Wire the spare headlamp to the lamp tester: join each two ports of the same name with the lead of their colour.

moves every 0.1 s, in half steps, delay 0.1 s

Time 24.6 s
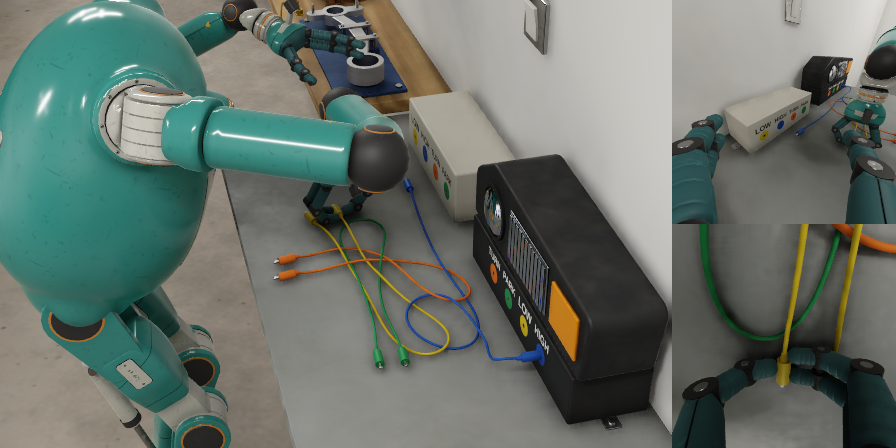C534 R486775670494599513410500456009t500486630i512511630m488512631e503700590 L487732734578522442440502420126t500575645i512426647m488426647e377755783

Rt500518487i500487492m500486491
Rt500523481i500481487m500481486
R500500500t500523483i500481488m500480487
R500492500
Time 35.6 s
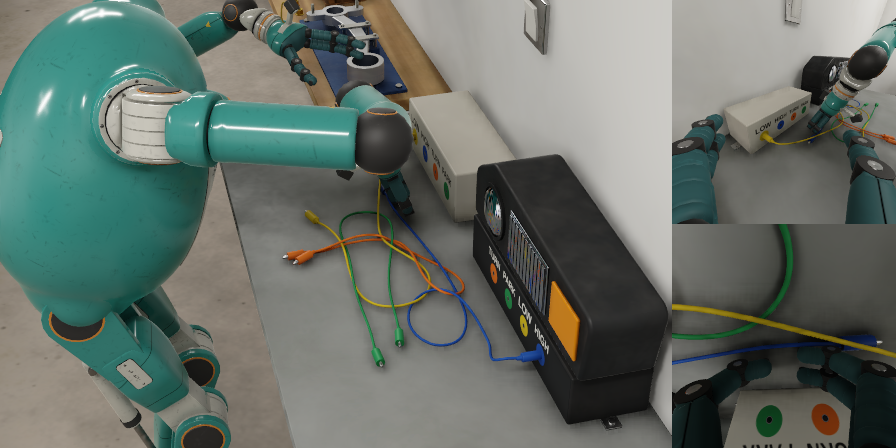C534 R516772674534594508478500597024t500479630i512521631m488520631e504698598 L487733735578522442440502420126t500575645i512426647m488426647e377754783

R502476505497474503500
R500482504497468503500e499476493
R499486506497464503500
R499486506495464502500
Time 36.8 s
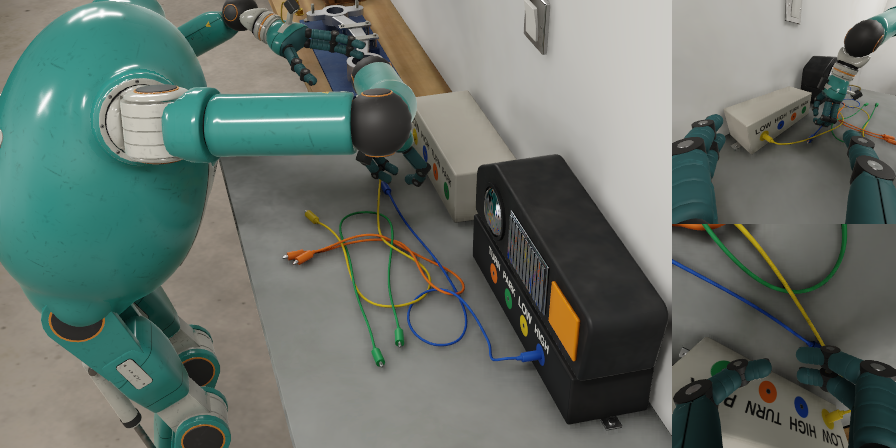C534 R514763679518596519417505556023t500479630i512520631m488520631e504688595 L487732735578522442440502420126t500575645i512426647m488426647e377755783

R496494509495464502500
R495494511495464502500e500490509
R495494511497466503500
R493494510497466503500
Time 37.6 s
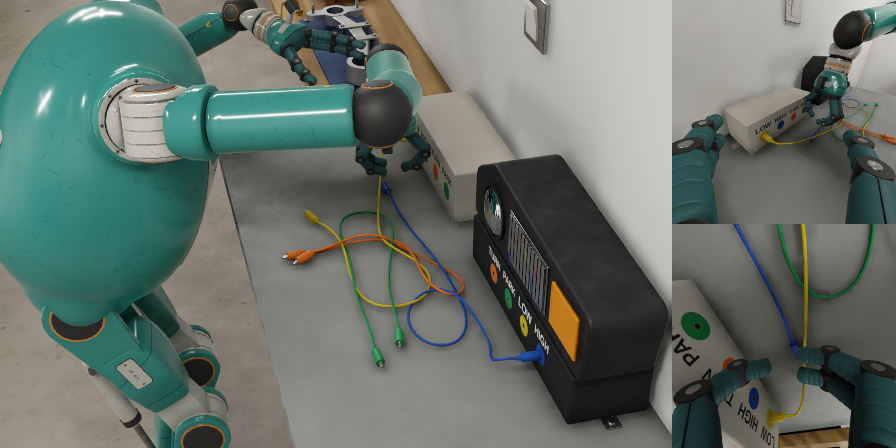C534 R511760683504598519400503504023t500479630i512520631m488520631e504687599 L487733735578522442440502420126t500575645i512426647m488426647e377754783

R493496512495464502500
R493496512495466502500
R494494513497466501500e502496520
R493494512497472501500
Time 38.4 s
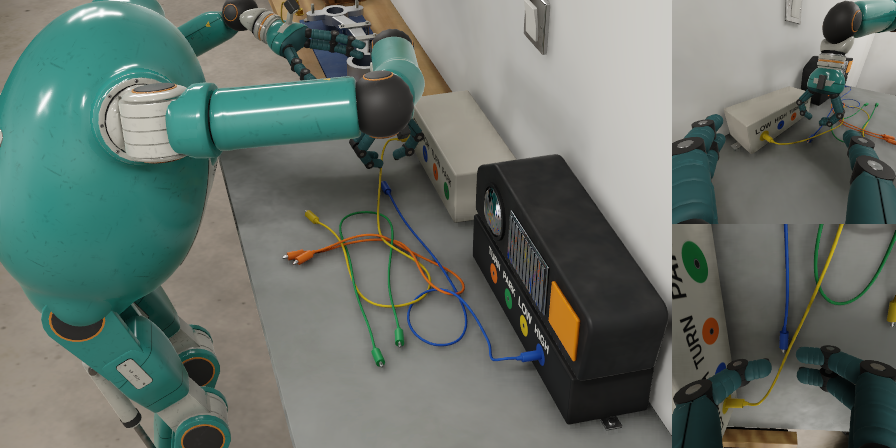C534 R508758688495599514406500465023t500479630i512520631m488520631e505687606 L487732735578522442440502420126t500575645i512426647m488426647e377754783

R500500500
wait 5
R505506489498500499500
R508514477496502498500
R511520465490508498500
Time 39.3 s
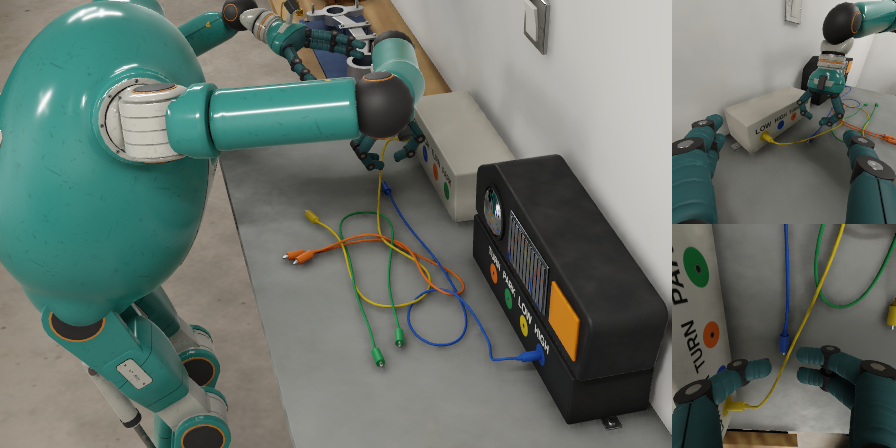C534 R509759686495599513406500465023t500479630i512520631m488520631e505687606 L487733735578522442440502420126t500575645i512426647m488426647e377754783

R517524457486510496500
R517526455486510496500
R516530454490508498500
R512534464495504498500e499506482
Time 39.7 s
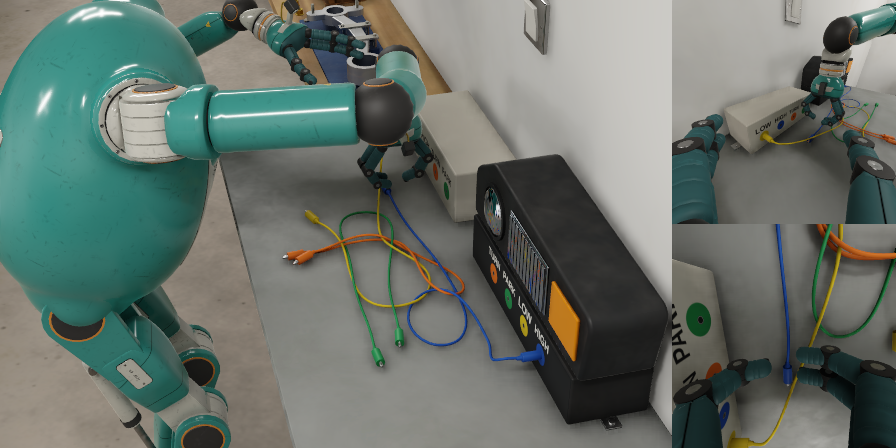C534 R512765677498600505404500472023t500479630i512520631m488520631e505688603 L487733735578522442440502420126t500575645i512426647m488426647e377754783

R508538477
R504540495
R498540510
R487528529
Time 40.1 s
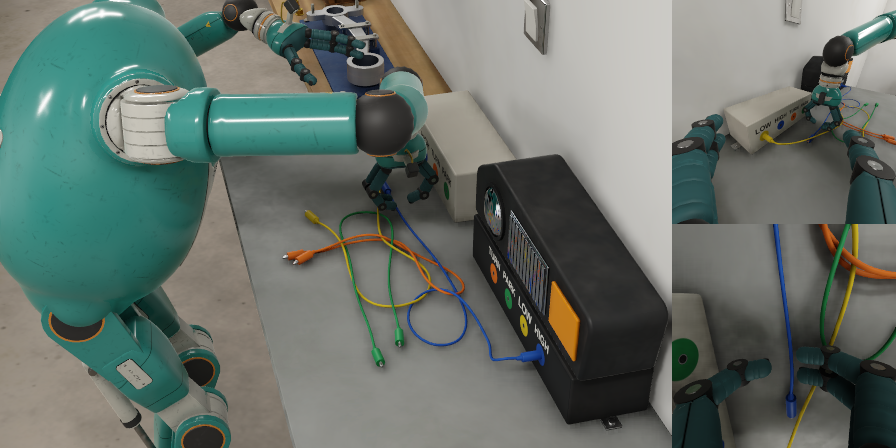C534 R514773673499600503404500473023t500479630i512520631m488520631e505691600 L487732735578522442440502420126t500575645i512426647m488426647e377755783

R480510546
R479500552505500502500
R480500550512500503500t500504500i500496500m500496500
R486500537514500504500t500505500i500495500m500495500
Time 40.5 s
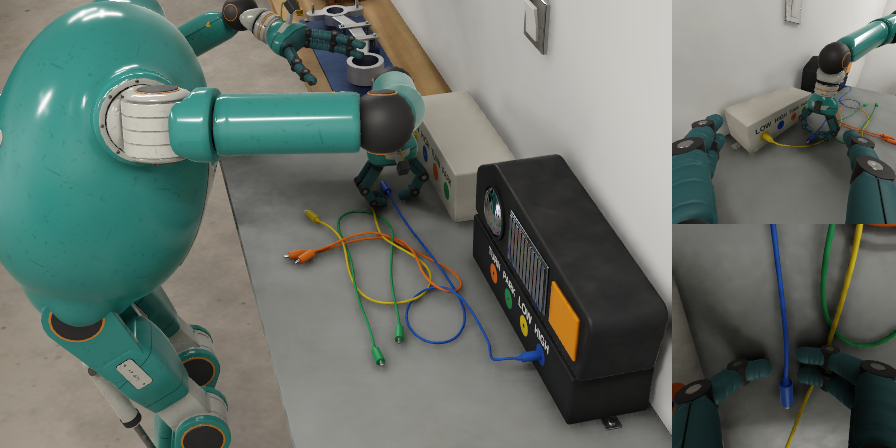C534 R510775683498600506404499473023t500479630i512519631m488520631e505695608 L487732735578522442440502420126t500575645i512426647m488426647e377755783

R490502528514500504500i500495500m500495500e498506499
R495502515510500502500t500503500i500495500m500495500
Rt500503500i500496501m500495500
Rt500503500i500496501m500495500
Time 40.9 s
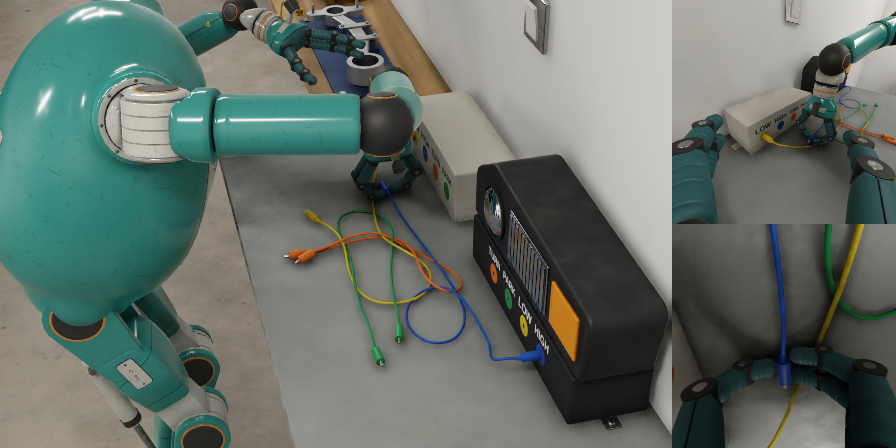C534 R508775688496599514404500473012t500484630i512513630m488514631e505696609 L487732734578522442440502420126t500575645i512426647m488426647e377754783

Rt500499500i500496501m500498500
Ri500496501m500500499
Rt500505497i500497499m500495498
Rt500515491i500490494m500488493
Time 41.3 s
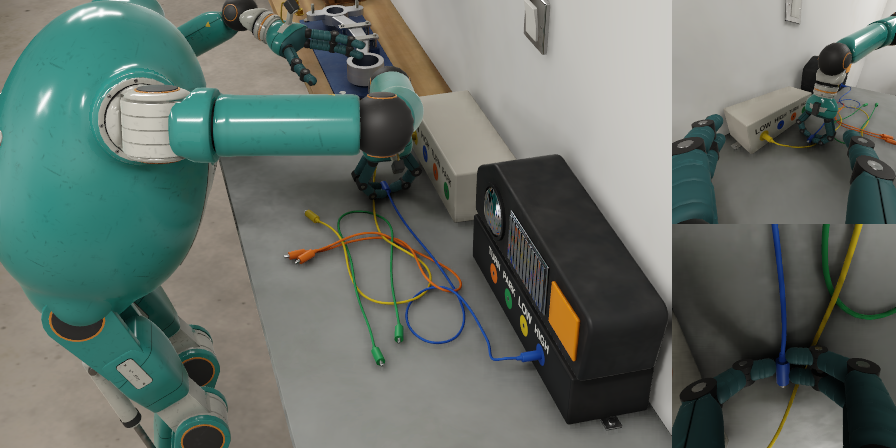C534 R508775688496599514404500473010t500484630i512509630m488512631e505697608 L487733735578522442440502420126t500575645i512426647m488426647e376754783

Rt500523483i500484489m500481488
Rt500524481i500481487m500479486
R501498498t500523482
R500490500t500523482
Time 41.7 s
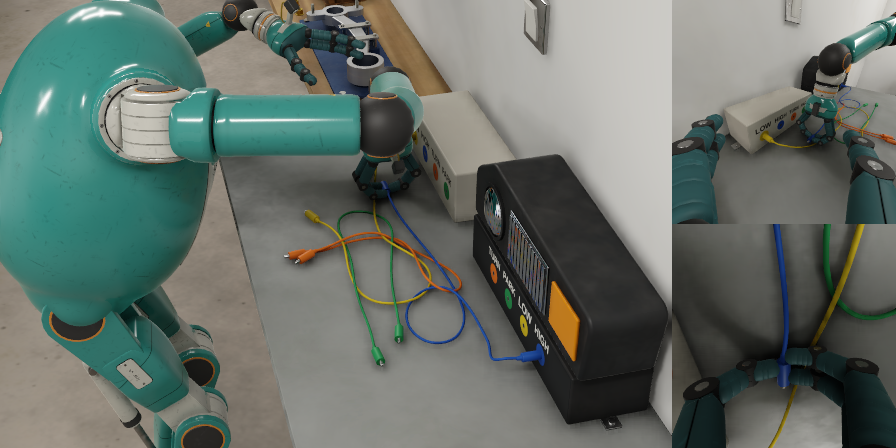C534 R508775688496599514404500473005t500488628i512508629m488511630e505697608 L487732735578522442440502420126t500575645i512426647m488426647e377754783

R501478503m500478486
R503468503t500523481i500481487
R502466505500508500500
R499470506500522500500
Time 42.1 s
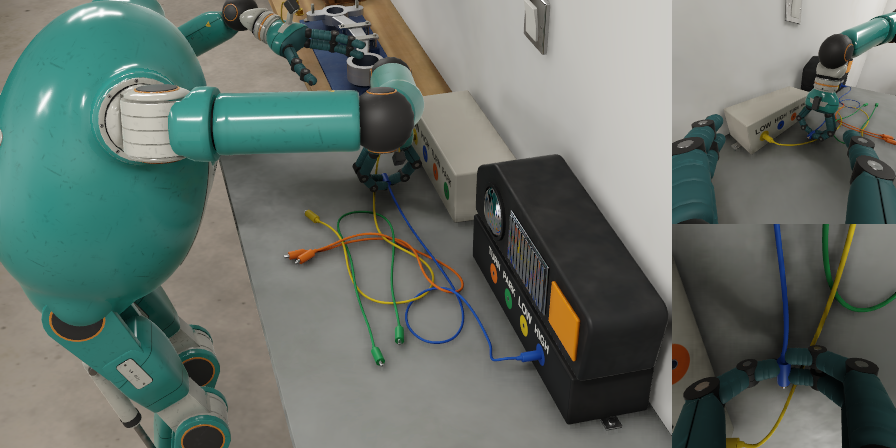C534 R508770689496599514404500474004t500488629i512508629m488511630e505694608 L487732735578522442440502420126t500575645i512426647m488426647e377754783

R499476506500530500500
R499484506500534500500
R499488508499538502500e500484509
R499488508499538502500
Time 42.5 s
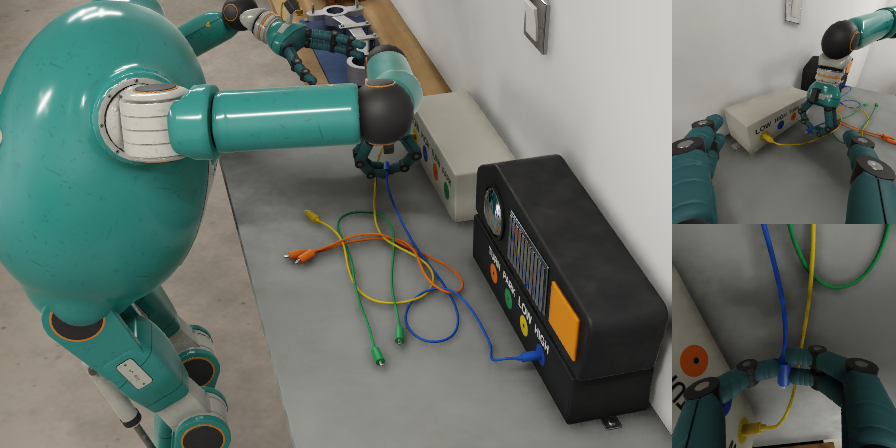C534 R508766690499599514400500497004t500488629i512508629m488511631e505691608 L487733735578522442440502420126t500575645i512426647m488426647e377754783

R499488508500538500500
R498488510500536500500
R497490512500536500500
R498494514500538500500
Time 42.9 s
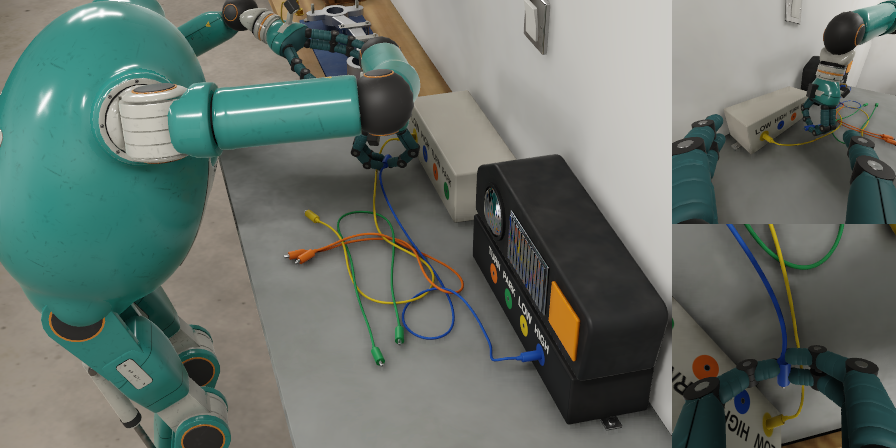C534 R508763692503599514403499525004t500488629i512508629m488511631e505689611 L487732735578522442440502420126t500575645i512426647m488426647e377754783

R498496514500538500500
R497498512500538500500
R498498514500538500500
R498500514499536502500e498492525
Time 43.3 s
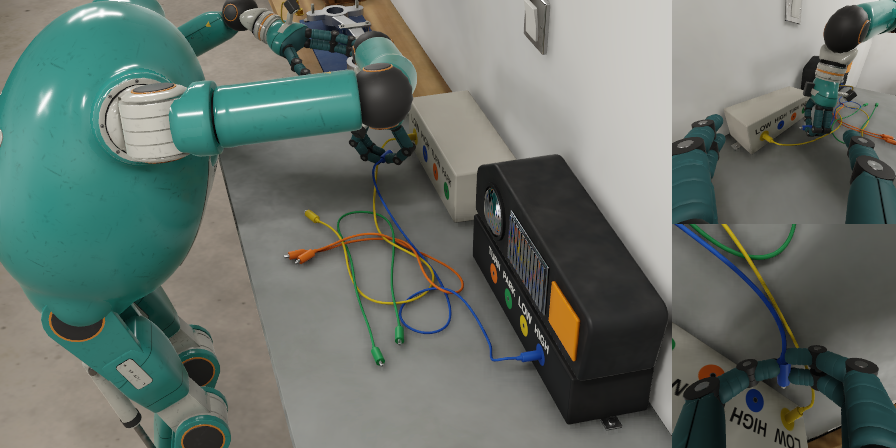C534 R507762695507599512415499552004t500488629i512508629m488511631e505688614 L487732735578522442440502420126t500575645i512426647m488426647e377754783

R500502515499536502500
R501504513500538500500
R503504512498538499500
R505504513498538499500
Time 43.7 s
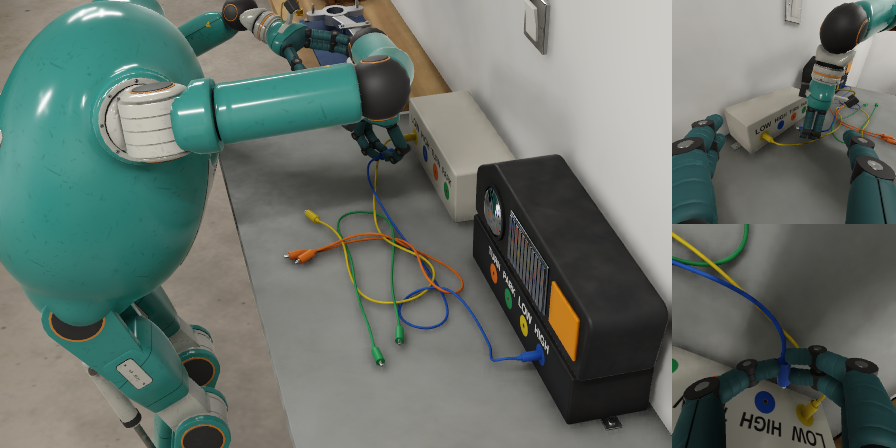C534 R507763698509599509433499574004t500488629i512508629m488511631e505687619 L487733735578522442440502420126t500575645i512426647m488426647e377754783

R506506511500538500500
R507506509500536500500
R509508508500536500500
R511508509500534500500
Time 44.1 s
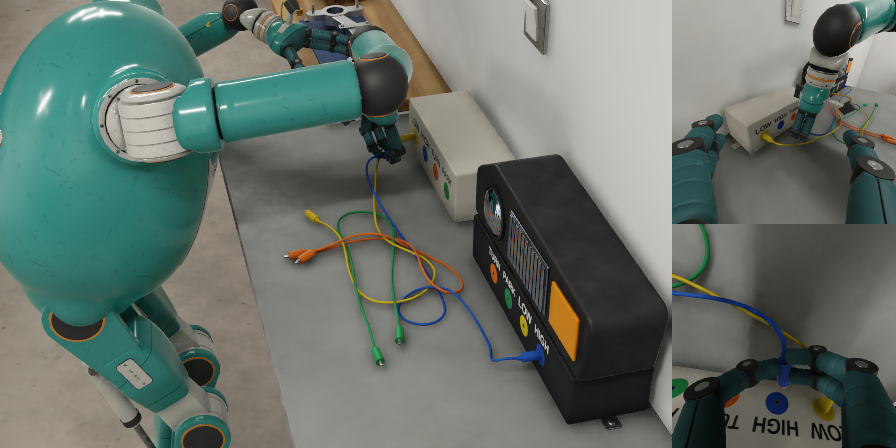C534 R509764700511599506457500590004t500488629i512508629m488511631e504688624 L487733735578522442440502420126t500575645i512426647m488426647e377754783

R513510510500528500500e496502518
R518514510500516500500e496504518
R518514508500506500500
R509508504
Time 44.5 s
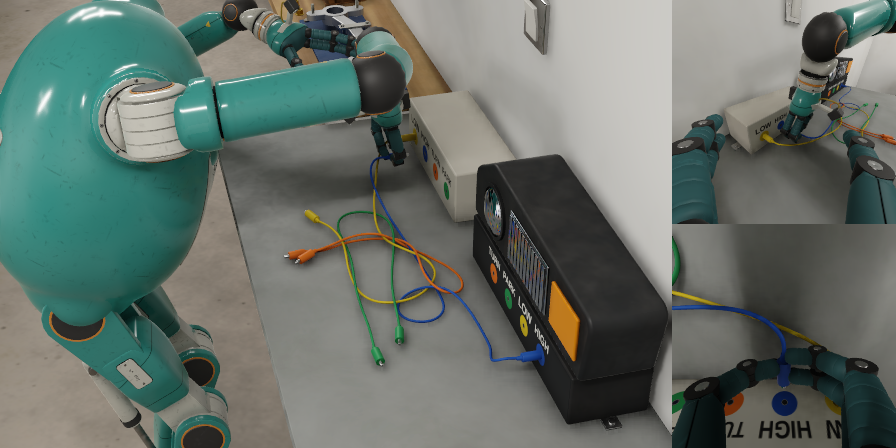C534 R513767702512599503473500596004t500488629i512508629m488511631e503689628 L487732735578522442440502420126t500575645i512426647m488426647e377754783

hold
hold
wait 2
R512500503501500498500
R522500505502502496500
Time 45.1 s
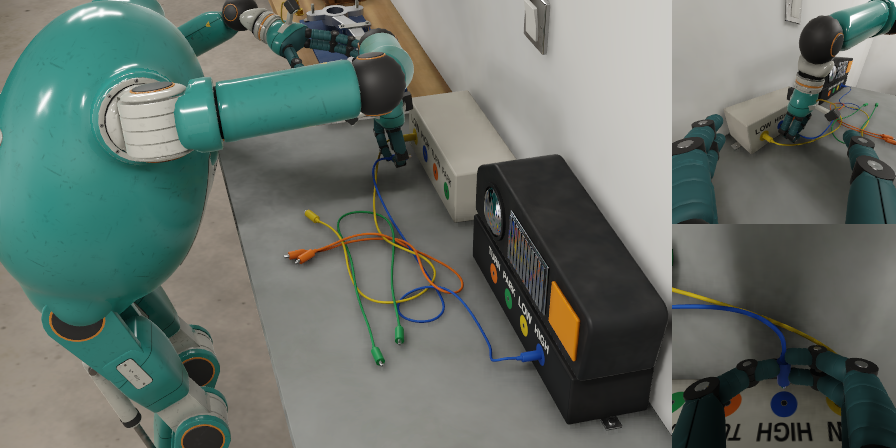C534 R513767703512599503473500596004t500488629i512508629m488511631e503690628 L487733735578522442440502420126t500575645i512426647m488426647e377754783

R524500506
R524500506
R520500504
R515500505
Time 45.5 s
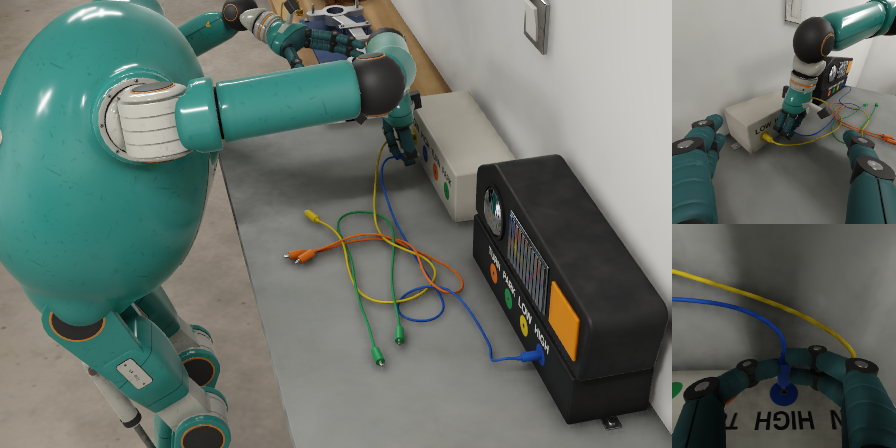C534 R517767704513599504474500597004t500488629i512508629m488511631e503691629 L487733735578522442440502420126t500575645i512426647m488426647e377754783

R514500504
R516500503
R518500504
R523498503
